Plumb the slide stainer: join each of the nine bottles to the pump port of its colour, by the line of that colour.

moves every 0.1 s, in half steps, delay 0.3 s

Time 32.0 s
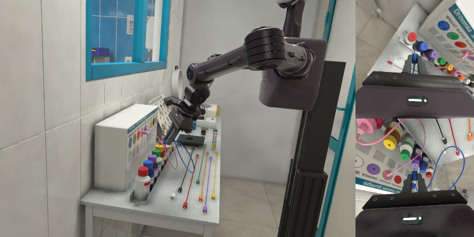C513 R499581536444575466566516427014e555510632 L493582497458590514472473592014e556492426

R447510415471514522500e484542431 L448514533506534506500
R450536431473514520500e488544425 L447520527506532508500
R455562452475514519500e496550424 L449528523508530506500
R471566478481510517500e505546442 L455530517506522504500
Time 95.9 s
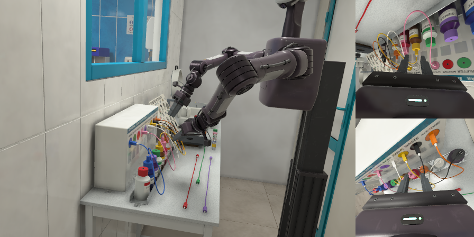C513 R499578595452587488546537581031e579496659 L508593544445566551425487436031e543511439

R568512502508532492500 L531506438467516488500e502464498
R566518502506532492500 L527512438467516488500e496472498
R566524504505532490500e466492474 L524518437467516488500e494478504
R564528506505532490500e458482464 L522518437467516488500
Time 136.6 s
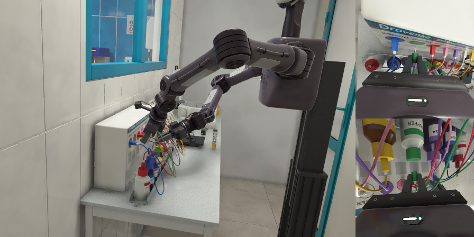C513 R483597544415542468535500406014e566536634 L472591521463585538514465592014e539494444

hold
R504512502 L494498504
R506524500 L486498509
R504522500 L484498509
R502516502 L486498505
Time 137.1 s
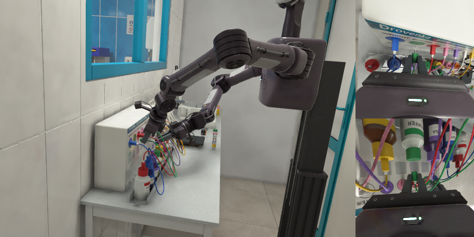C513 R483598544415542468535500406014e566536634 L472591521463585538514465593014e539494444

R502512502500500498500 L490498503500500502500
R504512502e496500494 L490498503
R504522506502500496500e496500492 L494498502
R506534508504500494500 L492500500
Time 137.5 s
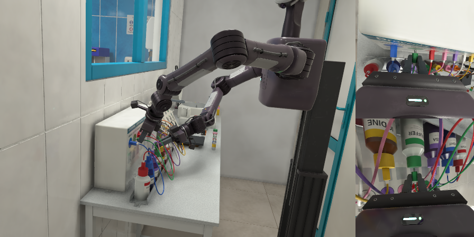C513 R484603544415542468536500407014e566538632 L468591522463585538514465593014e538494446

R507544510505500490500
R509554512507500488500 L490502501
R509554512 L490502503500500500500
hold
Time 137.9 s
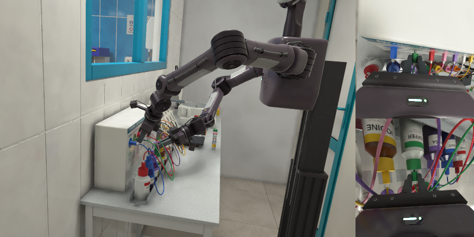C513 R484604544415542468535499406014e566538631 L468591523463585538515465592014e537494447

R509550512
R509548510 L488502501
R504534508506500492500 L478498503500498504500
R498520506504500494500 L466494504500496506500
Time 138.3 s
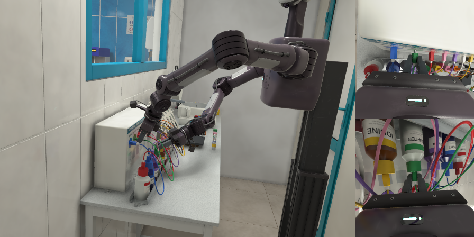C513 R484605544415541467535499406014e566539630 L468591523463585538515465592014e537495448

R494512506502500496500 L456490506502496508500
R490508505 L446488507503494510500
R490506505500500498500 L444488507
hold
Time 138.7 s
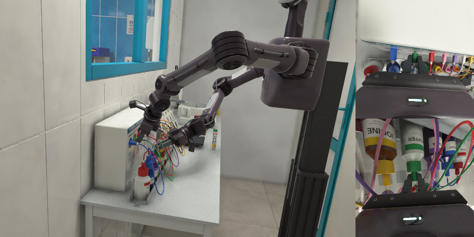C513 R484605544415542468535500406014e566539630 L467591523464585538515465592014e536495449

hold
R492506504 L456488504
R496504504 L470492504503496510500
R500500504e494494500 L486494503500498506500
R502496502500502500500 L498496500500498504500
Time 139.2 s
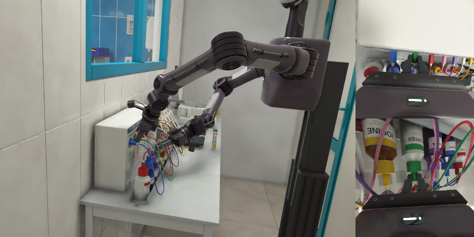C513 R484605544415542467536499407014e566539630 L466591523464585538515465592014e536495450

R504494502500502502500 L506498502500500502500
R504492502 L508498502
R504492502500500502500
hold
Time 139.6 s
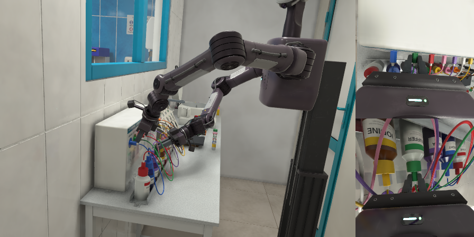C513 R484605544415542468535499406014e566539631 L466591523464585538515465592014e536495448

hold
R504492502500500502517 L508498502500500500517
hold
hold
